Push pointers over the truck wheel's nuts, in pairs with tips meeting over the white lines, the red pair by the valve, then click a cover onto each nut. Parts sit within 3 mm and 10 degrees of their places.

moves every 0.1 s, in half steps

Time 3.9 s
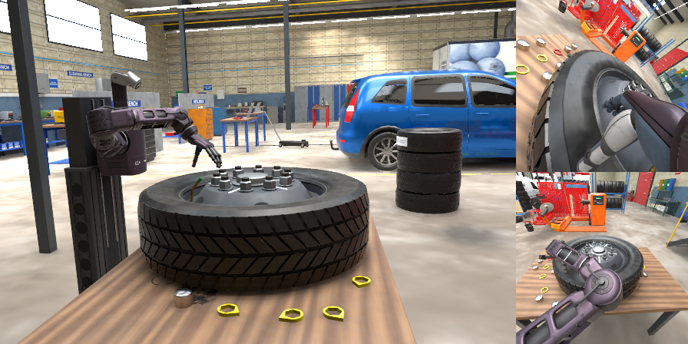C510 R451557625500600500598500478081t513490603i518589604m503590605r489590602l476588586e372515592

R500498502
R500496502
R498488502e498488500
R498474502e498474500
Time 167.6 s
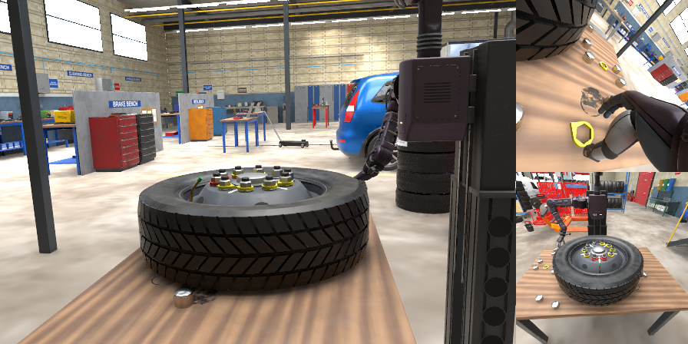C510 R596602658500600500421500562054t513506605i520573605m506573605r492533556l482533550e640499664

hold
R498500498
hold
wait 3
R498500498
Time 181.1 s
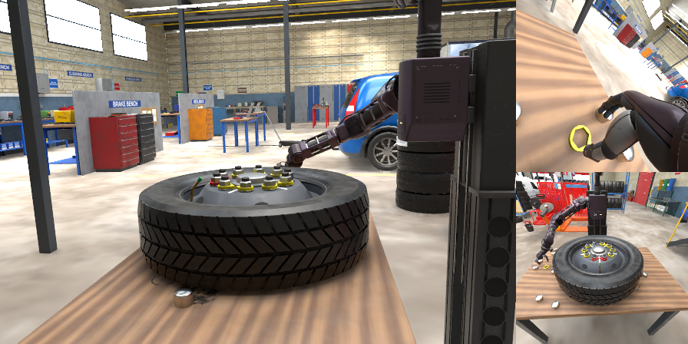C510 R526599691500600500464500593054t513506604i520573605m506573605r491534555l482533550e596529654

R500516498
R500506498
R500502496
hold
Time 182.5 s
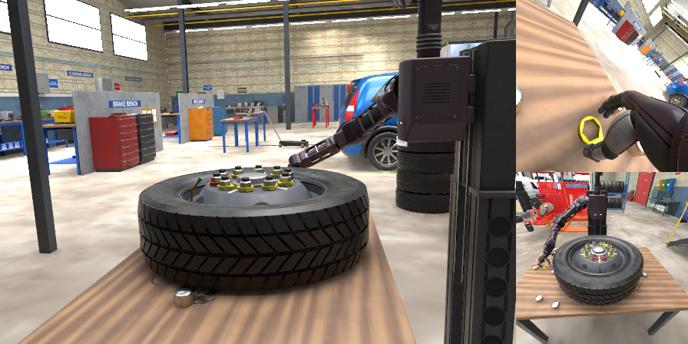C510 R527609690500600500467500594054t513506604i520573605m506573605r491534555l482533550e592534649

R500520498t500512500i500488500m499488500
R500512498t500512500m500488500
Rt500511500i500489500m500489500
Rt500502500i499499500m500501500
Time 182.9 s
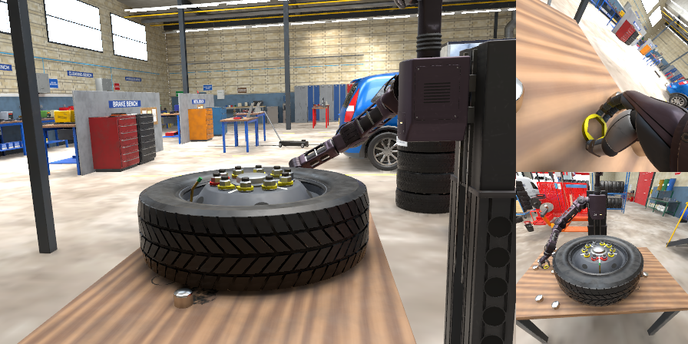C510 R527613690500600500467500594038t512513605i521564606m505563606r491534555l482533550e590536647

Rt501507499i499498499m500500499r500500498l501500498
Ri499499499
Rt501511498i499494499m500495499r500500498
Rr500500498l500500498
hold
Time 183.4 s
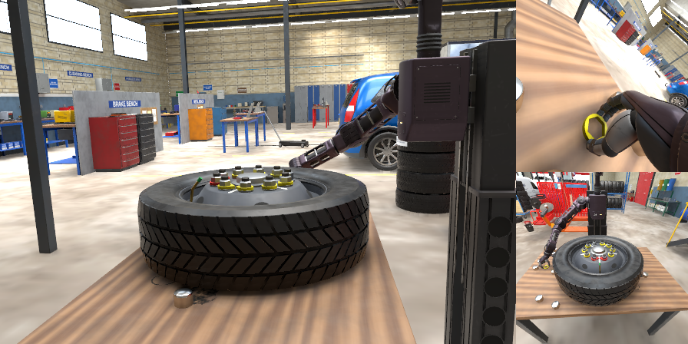C510 R527613690500600500467500594038t513514604i520565605m505563605r491534552l482533547e590536647

R500494498t501509499r500500498l500500498
R500484498
R500466498r500500498l501501498
R502448498
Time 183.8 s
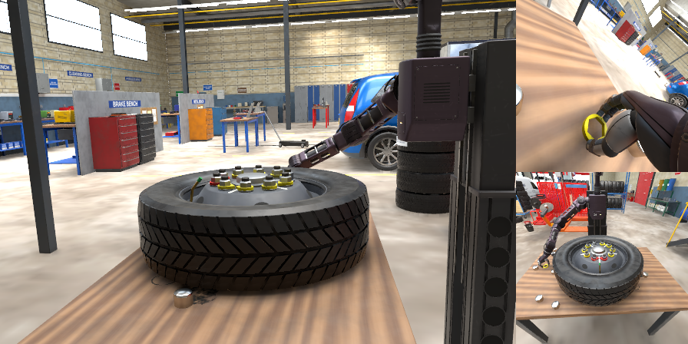C510 R527609690500600500467500594038t513513605i520564605m505563605r491534550l482534545e592535648

R502432496500496500500
R502418494500490500500m500496499r500501498l500501499e536452540
R502408492500482500500e538444542
R502406490500476500500
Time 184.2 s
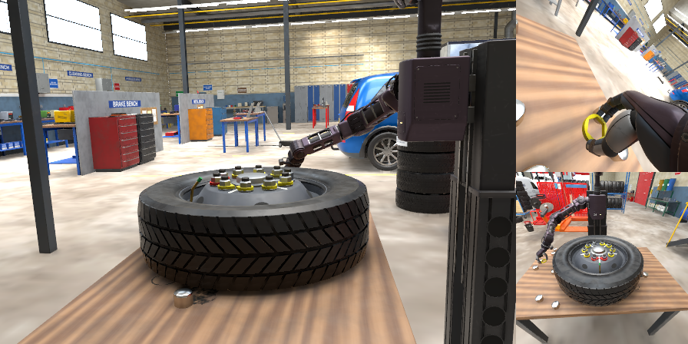C510 R527593689500600501459499591038t513513605i520564605m505563605r492535548l482535544e599526656

R502404488500472500500
R502406486500470500500
R502408484498470500500
R502408482498468500500
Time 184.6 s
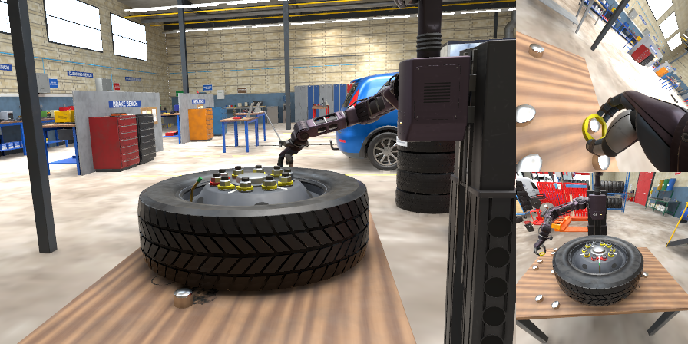C510 R527574687499600500441499581038t513513605i520564605m505563605r492535548l482535544e607516662

R500414474500466500500
R500420466500466500500
R500432454500466498500
R497438446500466500500
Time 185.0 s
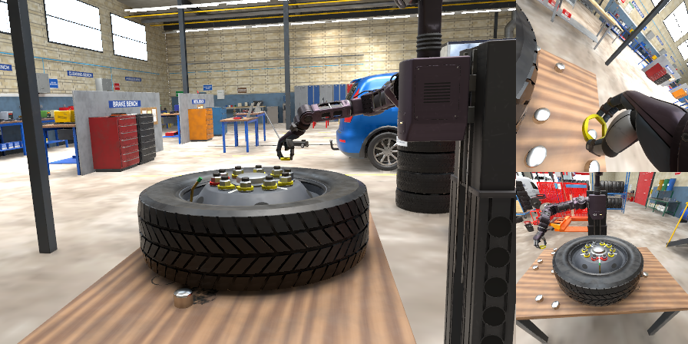C510 R527559680500600501424499565038t513513605i520564605m505563605r492535548l482535544e613508664

R495448436500466500500
R495456428498466500500
R495464418498466500500
R495470414500468500500
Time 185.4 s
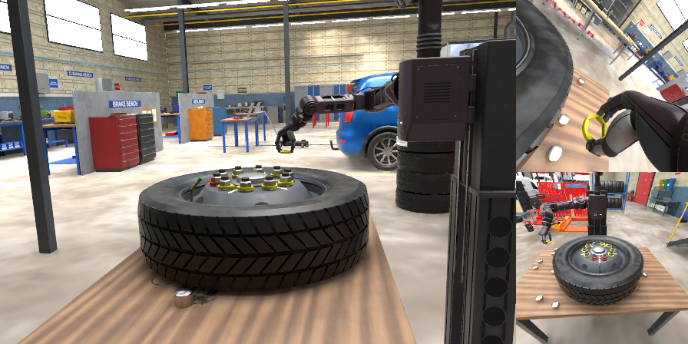C510 R526550665499600501411499545038t513513605i520564605m505563605r492535548l482535544e615505665

R495476410500468500500
R495484406500468500500
R493488404498470500500
R493490404498470500500e476504496
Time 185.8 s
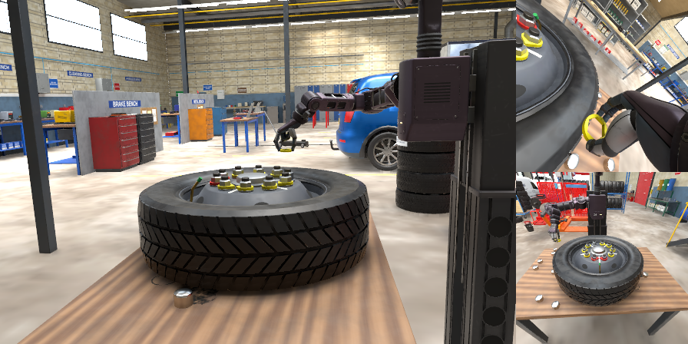C510 R525547646499600501403499525038t513513605i520564605m505563605r492535548l482535544e612506665

R493490406500470500500
R495492406500470500500
R495494406500470500500
R495494406500470500500
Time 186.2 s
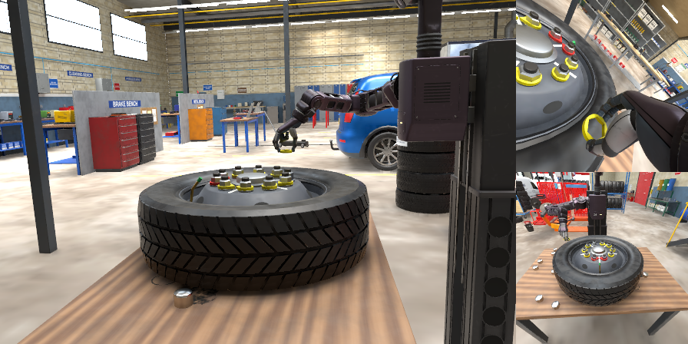C510 R524546628499600501400499504038t513513605i520564605m505563605r492535548l482535544e606508663

R495494404500470500500
R495494404498470500500
R495496404498470500500
R495498406500470500500e448508479
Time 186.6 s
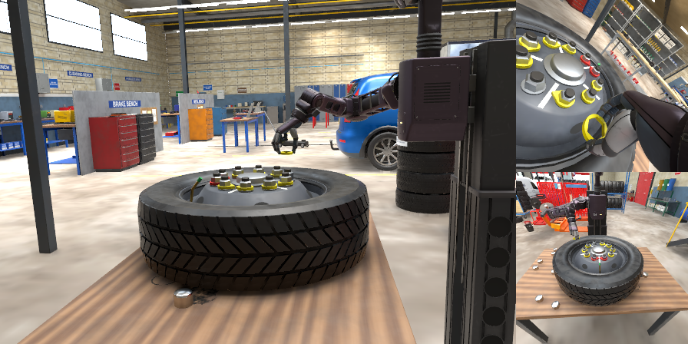C510 R523545609499600500402499483038t513513605i520564605m505563605r492535548l482535544e596513660

R495500406500470498500e444500477
R497500404500468498500e442492475
R497502404500468498500e442492473
R497504406500470500500e442502465
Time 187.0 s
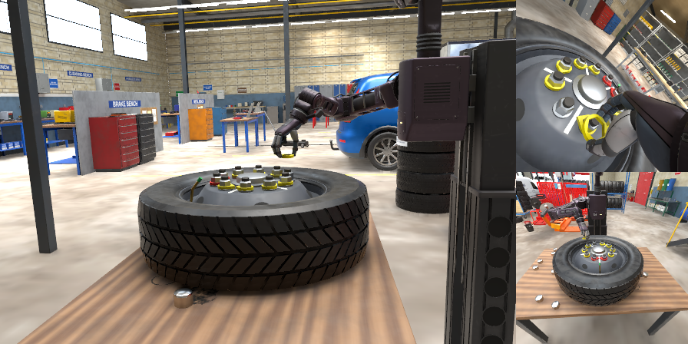C510 R522545590500600501408500462038t513513605i520564605m505563605r492535548l482535544e584512654

R497508414500472500500e448510463
R497510424500476500500
R499512444500482500500
R500514464500488500500i500495500m499496499r500501500
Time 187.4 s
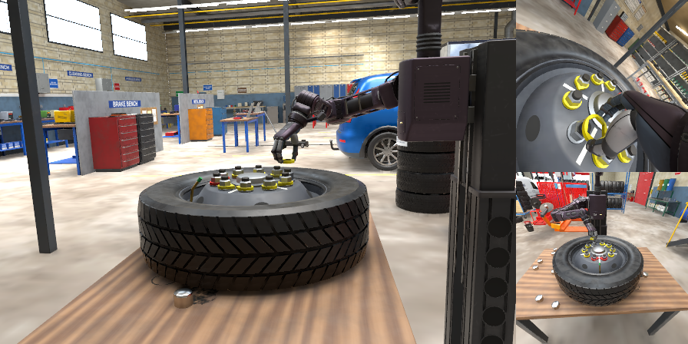C510 R522548576500600501415500448038t513513605i520564605m505563605r492535548l482535544e574514647

R502514480
R502512490498498500500
R502508496
hold
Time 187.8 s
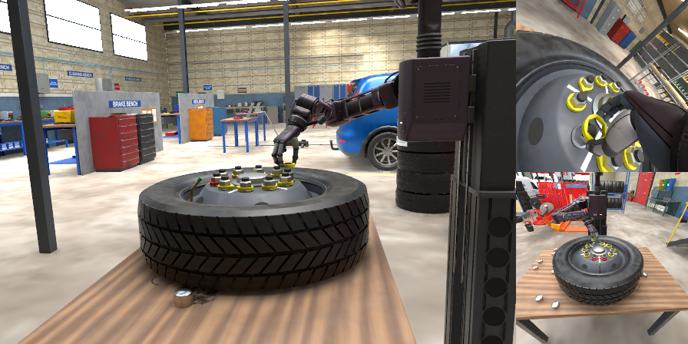C510 R522550575500600500416500446038t513514605i520564606m504563605r492536548l482535544e573516646

hold
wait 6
R498506498500498496500t501511499i500494499m500495499
R498514500498496494500t501514498i500493499m500494499r500500499l500500499
R498518500m500494498
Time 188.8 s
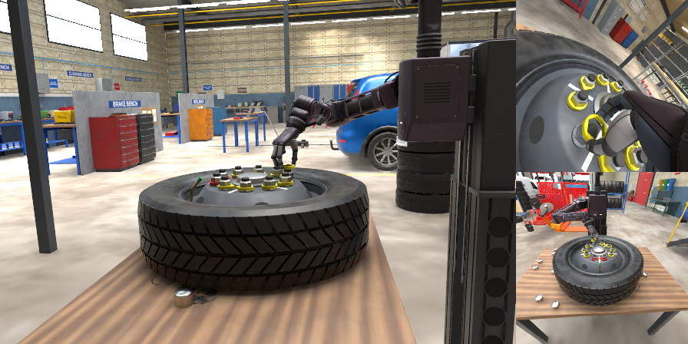C510 R521552575502600499417502445037t513514605i521564606m505562606r492536548l482535544e573516645

R500518498
R502518498
R502518498
R502520498i499493499r500501499
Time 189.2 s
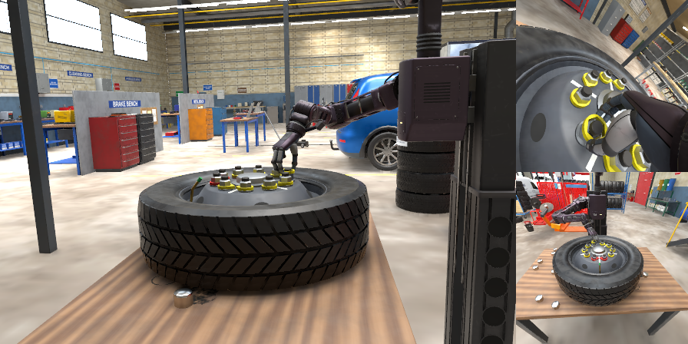C510 R521556575503600499417502445037t513514605i521564606m505562605r492536548l482535543e574518645

R500522498
R500522498
R500520498
R502516498
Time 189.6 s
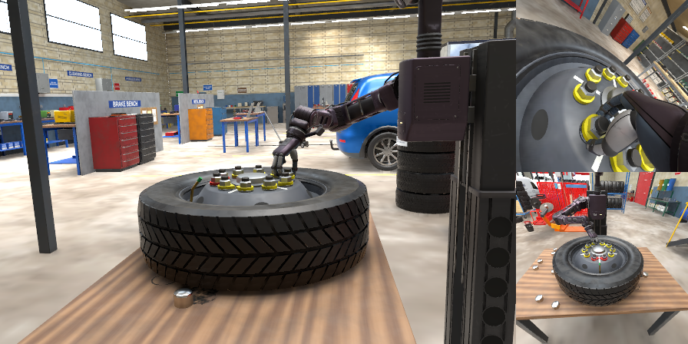C510 R521560575503600499417502445037t513514605i521564606m505562605r492536547l482535543e575521645

R502514498
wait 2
R500500498t501511498i499495499m500496499
Rt500504500i500498500m500499500
R500498498t500499500i500501500m500501500
Rt500497500i500503500m500503500
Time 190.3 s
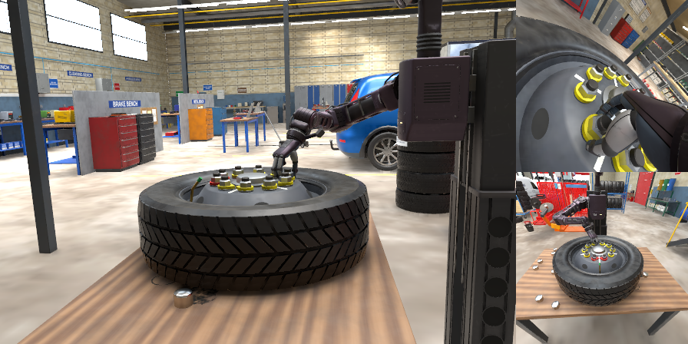C510 R521561575502600499417501445039t512512605i521565606m505563605r492536547l482535543e575521645

Rt500495500i500505500m500505500
Rt500494500i500507500m500507500r500498502l500500502
Rt500497500i500504500r500497504l500499503
Rr500499504l501498505
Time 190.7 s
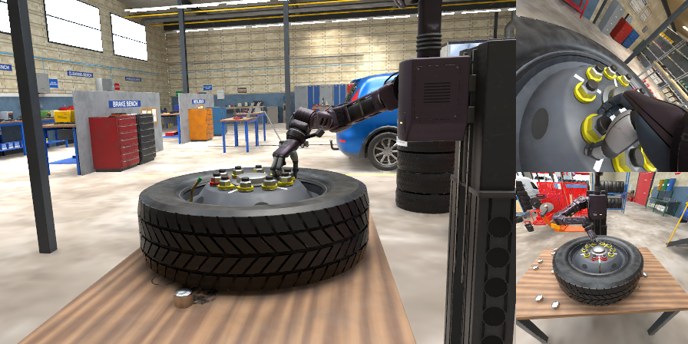C510 R521561575503600499417502445051t512507605i521571606m505570605r492535549l482534545e575521645

Rr500499503l500499504
R502492498t500501500
R502478498r500500502
R502462506500502500500r500500502l500500501
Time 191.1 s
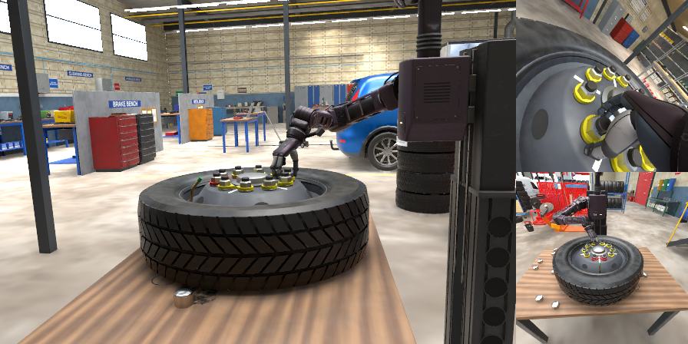C510 R521560575503600499417502445051t512508605i521571606m505571605r492534552l482533548e575520645

R502448518
R506454546500506500500r500500502
R511470580500510500500r500500502l501499501
R513486606502512500500t500495500i499504500m501505501
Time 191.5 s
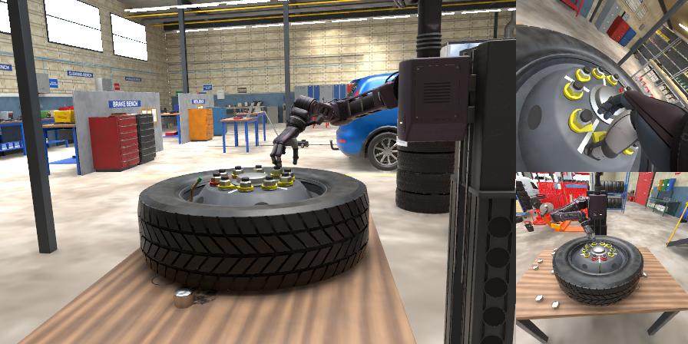C510 R522551584502600499414501448051t512508605i521571606m505571605r492534555l482533549e580515651

R513494614502512500500m501505501e581468553
R513498614502514500500t500496500m500503500e582468547
R513498614500514500500e580468539
R513500612500514500500
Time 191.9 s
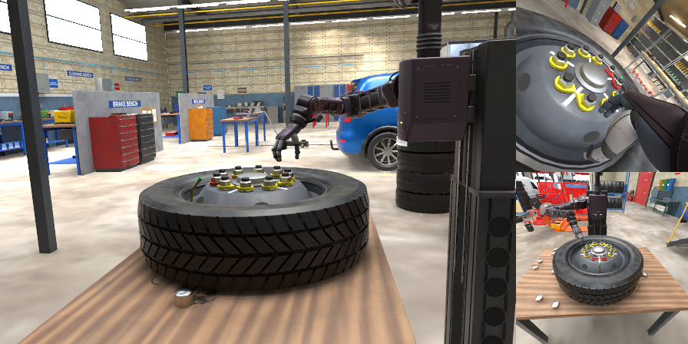C510 R525550608502600499410501456059t512504605i520575606m505575605r492534555l482532550e596509660

R511500614502516500500
R511502616502518500500
R511502616502518502500
R511502616500520502500
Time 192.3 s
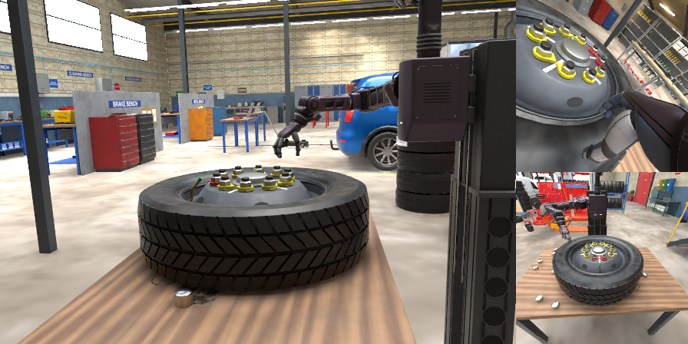C510 R527550631501600499406501467059t512503605i520575606m505575605r492534555l482532550e610504665

R509504614500520500500
R507512610500520500500
R509528608502520500500
R509552596502520500500
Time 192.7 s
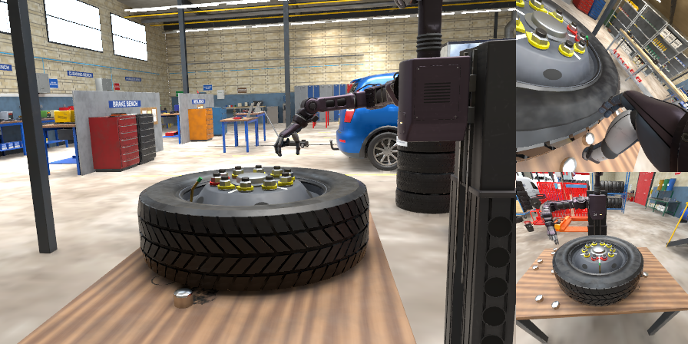C510 R528553655501600499402501481059t512503605i520575606m505575605r492534555l482532550e616502666

R507576576502518500500
R505596552502516500500
R504608528502512500500
R502614512502508502500
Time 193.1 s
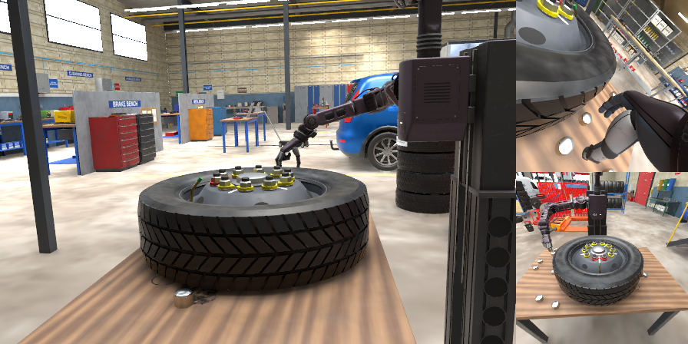C510 R529571667501600499400501492059t512503605i520575606m505575605r492534555l482532550e615507665

R502618504502506502500e472546488
R500608502e470544486
R500592500502502500500
R500570498502502500500
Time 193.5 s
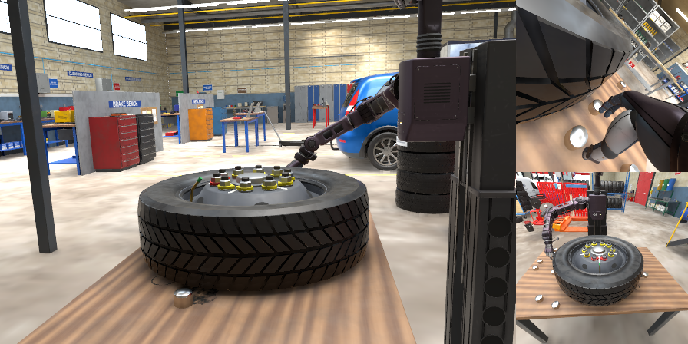C510 R530593668500600500400500495059t512503605i520575606m505575605r492534555l482532550e609516662

R502548496
R502530496
R500516498
R500508496
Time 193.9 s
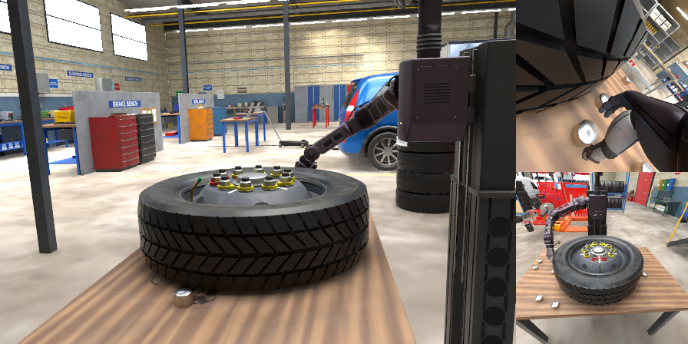C510 R530600668500600500400500495059t512503605i520575606m505575605r492534555l482532550e607520661

R500502496
hold
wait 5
R498508498
R496520500
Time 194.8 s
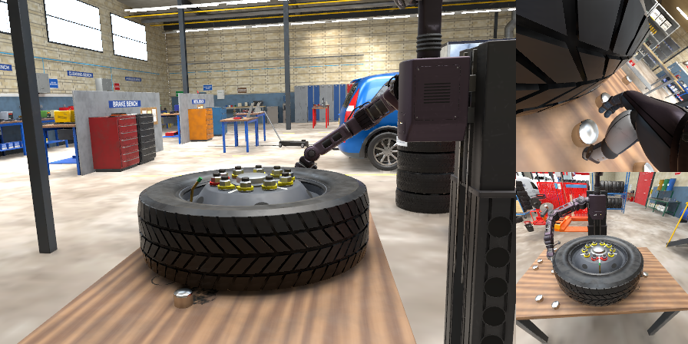C510 R530601668500600500400500495059t512503605i520575606m505575605r492534555l482532550e607521660

R496530498
R498532498
R500530498
R500522498t500505500i500496500m500494500
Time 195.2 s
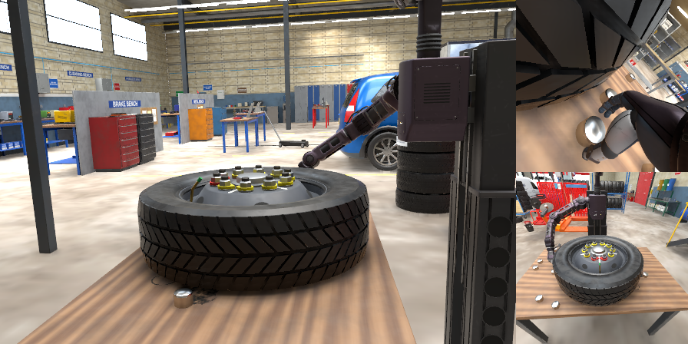C510 R529608669500600500400500495059t512503605i520575606m505575605r492534555l482532550e605526658

R502516496t500511500i500490500m500488500
R500508498m500488500
R500504498t500510500i500490500m500488500
Rm500495500
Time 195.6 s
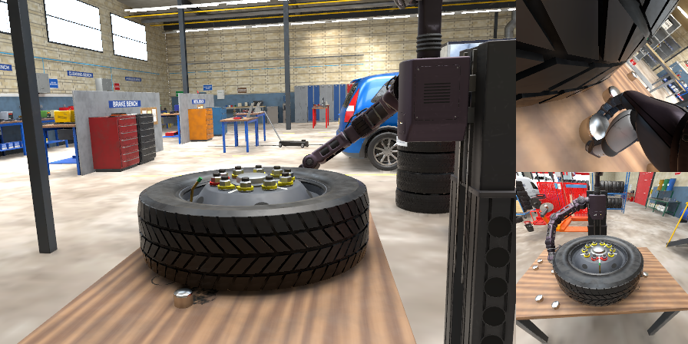C510 R529610669500600500400500495040t512512605i520565606m505563606r492534555l482532550e604528657

Rt500499499i500499499m500499499
R502500498498500500500t501505499i500498499m500498499r500500499
Rt501510498i500496499m500495498r500500497l500500498
Rt501513498i500495499
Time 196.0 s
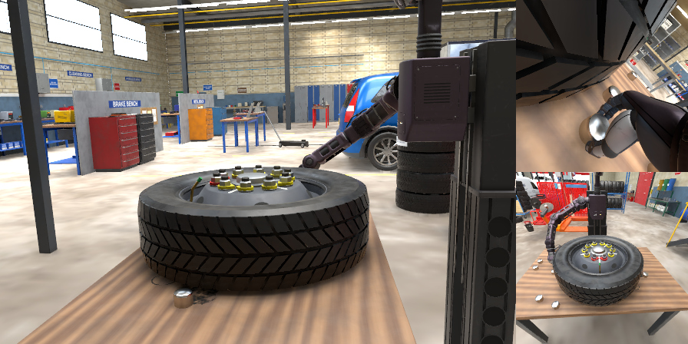C510 R529610669500600499400500495039t513512604i520564605m505562605r492534554l482532550e604528657

Ri499494499m500494498l501500498
R500492496t501512498i499493499m500493498r500500498l501501498
R500480496r500500498
R500464498r500500498l500500498
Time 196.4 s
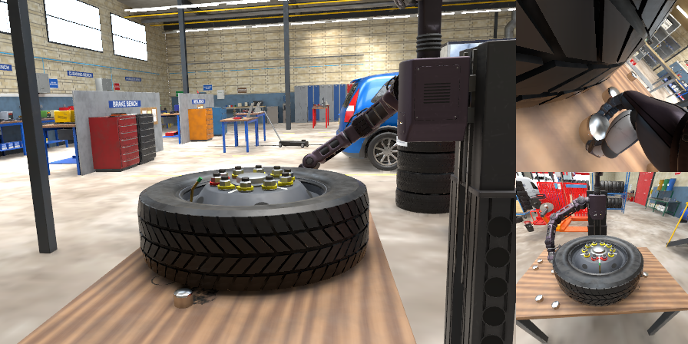C510 R529609668500600499400500495038t513513604i520563605m505562605r492534551l483533547e604527657

R500450498
R496432498t500513499r500500498l500500498
R494416496
R490406496
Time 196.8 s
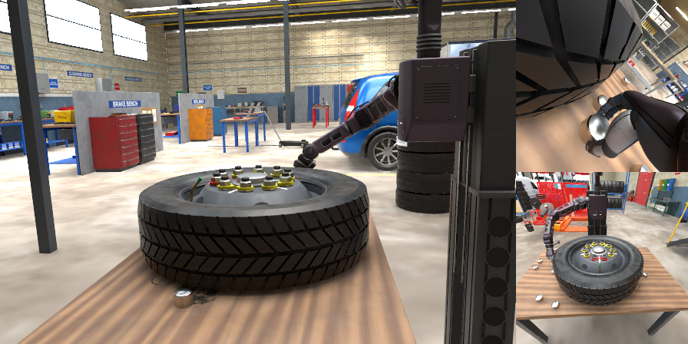C510 R528596669500600499400500495038t513512605i520563605m505562605r492534549l482533545e608519661

R488404494m500494499r499501498l500501499e514450516
R484404494
R482406494
R480406494
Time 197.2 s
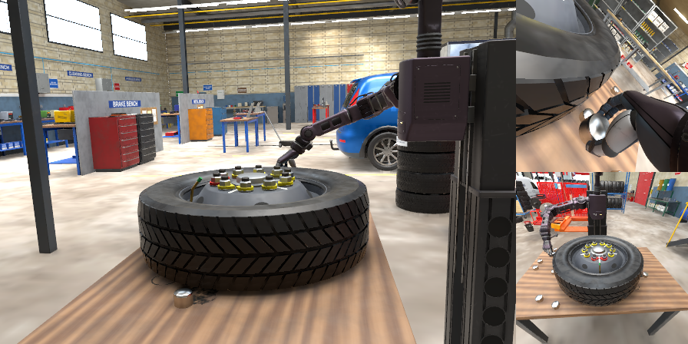C510 R525577668500600499400500495038t512512605i520563605m505562605r491534548l482534544e610510664

R478406490500500500500t501513498m500493498r500501499l500501499
R476410482
R472414472
R470422456
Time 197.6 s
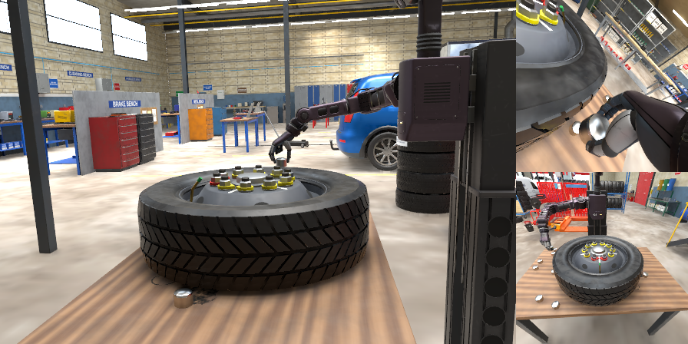C510 R520559665500600499400500496038t512512605i520563605m505562605r492535547l482535543e609506664

R467432444498500500500
R465446432
R463456422498500500500
R465468416498500500500e460494490
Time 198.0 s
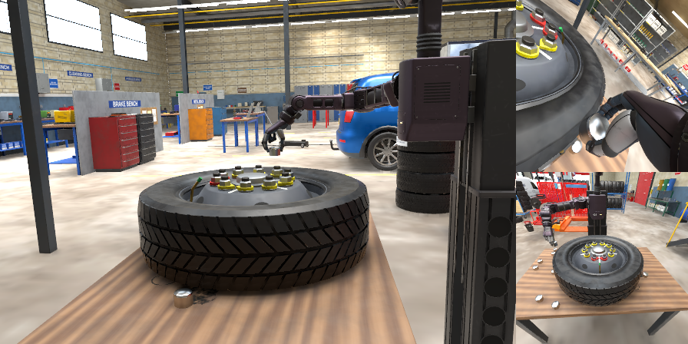C510 R513547652500600498400500496038t512513605i520563605m505562605r492535547l482535543e603505663

R469478414498500500500e458496488
R469484410498500500500
R469490408496500500500
R469492408
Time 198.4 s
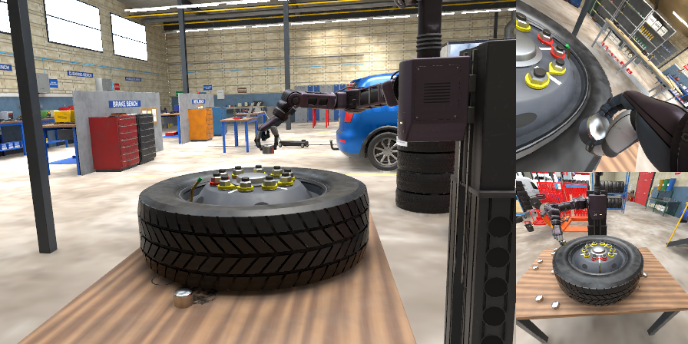C510 R507544635500600497400500496038t512512605i520563605m505562605r492535547l482535543e593505660

R469492408
R467494410
R467494410498498500500
R467496410
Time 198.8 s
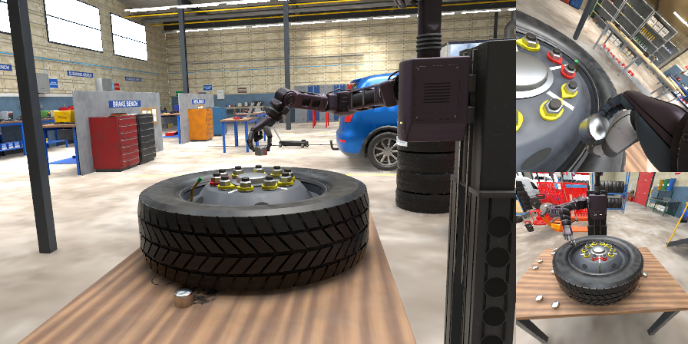C510 R500543617500600495400500496038t512512605i520563605m505562605r492535547l482535543e581507654

R467496410
R467496410
R467494410502500502500e441500449
R467494410e441494445
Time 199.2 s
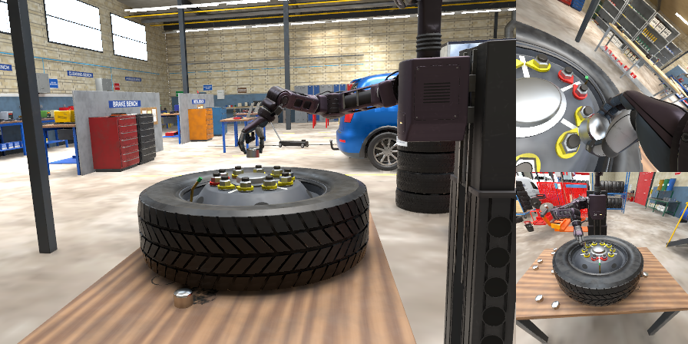C510 R494543601501600495400500495038t512512605i520563605m505562605r492535547l482535543e569508644

R465496410e441476443
R465498410502500500500e445480439
R465496410e447488431
R465498410502500500500e451492426
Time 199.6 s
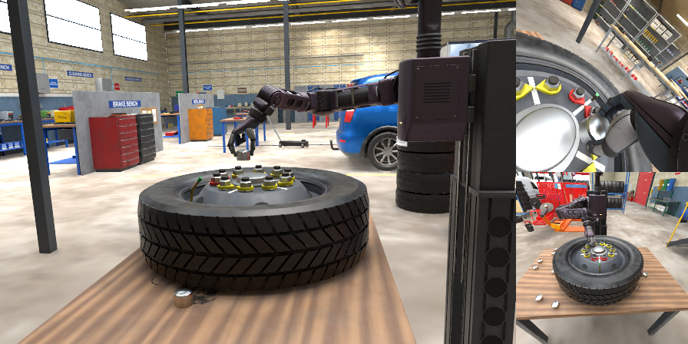C510 R486542581501600497400501495038t512512605i520563605m505562605r492535547l482535543e557505631

R465500410502500502500e453476424
R465500410504500502500e457478418
R465500410e463484414
R467504416e469494414
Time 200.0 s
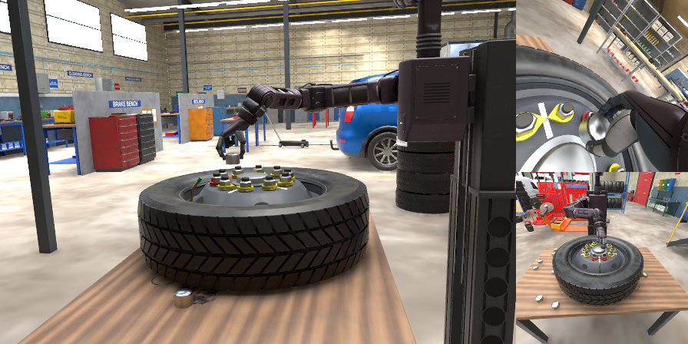C510 R478542564501600498400500495038t512512605i520563605m505562605r492535547l482535543e549501614

R471506430502500502500e477502422
R479508448
R488512464
R494512480
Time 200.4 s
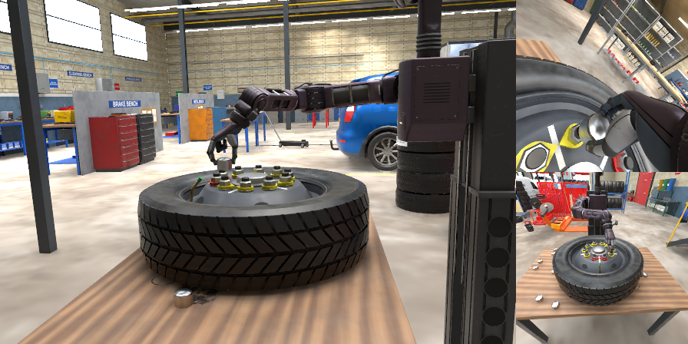C510 R473544552500600499400500495038t512512605i520563605m505562605r492535547l482535543e546502601

R498508490
R502504496
R502502498
hold
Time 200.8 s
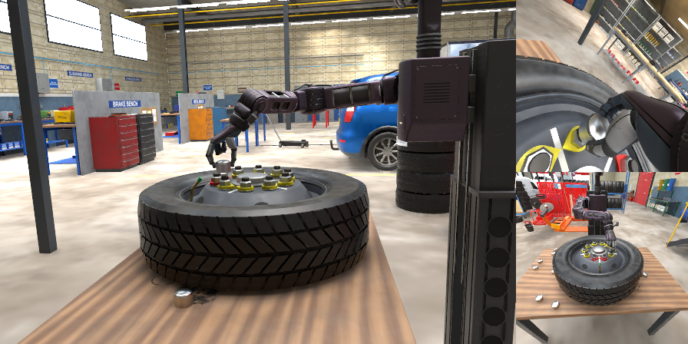C510 R473546551500600499400500495038t512512605i520563605m505562605r492535547l482535543e545503600

hold
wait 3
R502500500
R504500500
hold
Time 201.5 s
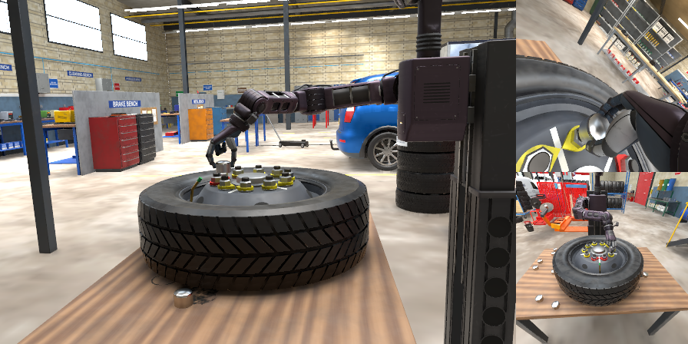C510 R473546551500600499400500495038t512512605i520563605m505562605r492535547l482535543e545503600

hold
hold
R506510498t502521495i499490498m500489496r500501501
R508522498t504532490i499484496m500484494
R508526500t504533489i498483496r500501500
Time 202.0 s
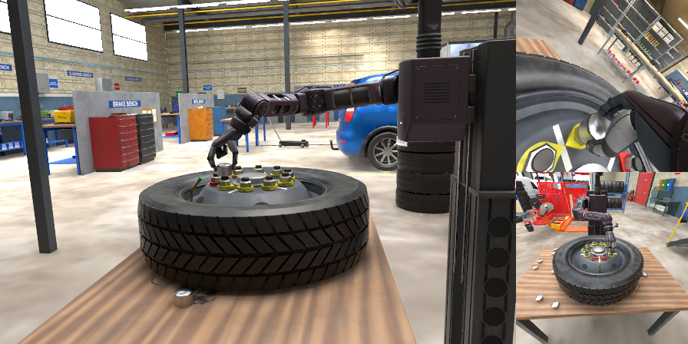C510 R474549551500600499400500495036t513514604i520563605m505561605r492536548l482535543e546504601

R504524498t503534489i498482496m499483494
R502520498
R502522498
R502522498
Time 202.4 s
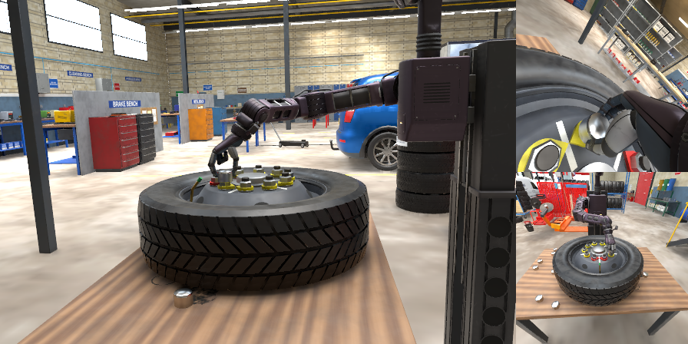C510 R474554551500600499400500495036t514514605i520563605m504561605r492536547l482535543e546507601

R502522498
R502520498
R502520498
R504526498
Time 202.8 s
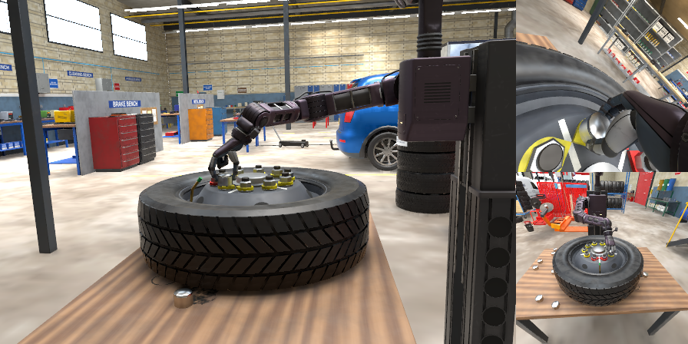C510 R474556551499600499400499495036t513514604i520563605m504561605r492536547l482535543e546509600

R502530498
R502530500
hold
R502516500
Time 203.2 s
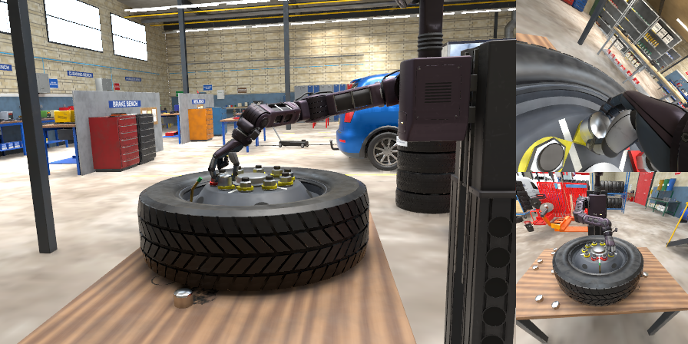C510 R474556551498600499400498495036t513514604i520564605m504561605r492536547l482535543e546510600

R502504500
R502498498
R504492498
R504492498
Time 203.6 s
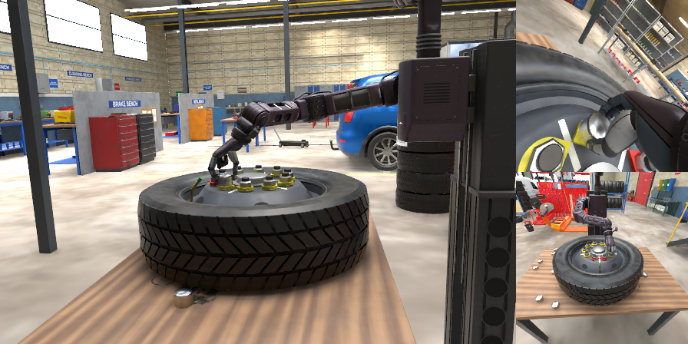C510 R474556551500600499400500495036t513514604i520564605m504561605r492536547l482535543e546509600

hold
R504492498
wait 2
R504496500t501517496i499490498m500491497
R504500500t500501500i500499500m500499500e498492500
